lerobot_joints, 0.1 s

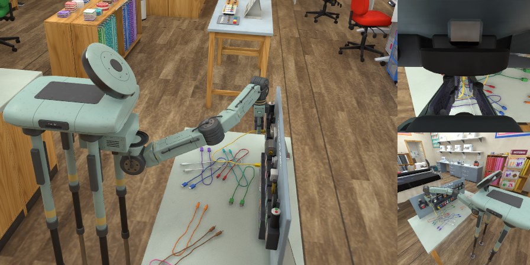R joints -4 113 -86 55 102 -104 61, 766 345 210, 10 0 -100, 1 -100 0, 16. Torso joints 582. Base. Camera 672 -1475 1259, -10 85 -52, 99 13 3
{"j1.pos": -3.9, "j2.pos": 113.0, "j3.pos": -85.7, "j4.pos": 55.1, "j5.pos": 102.0, "j6.pos": -103.5, "j7.pos": 60.6, "grip.pos": 13, "t1.pos": 581.8, "forward.pos": 0.0, "left.pos": 0.0, "turn_left.pos": 0.0}

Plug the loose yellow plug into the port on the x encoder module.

{"j1.pos": -4.6, "j2.pos": 112.8, "j3.pos": -86.2, "j4.pos": 52.8, "j5.pos": 100.9, "j6.pos": -103.0, "j7.pos": 58.9, "grip.pos": 0, "t1.pos": 581.8, "forward.pos": 0.2, "left.pos": 0.0, "turn_left.pos": 0.0}
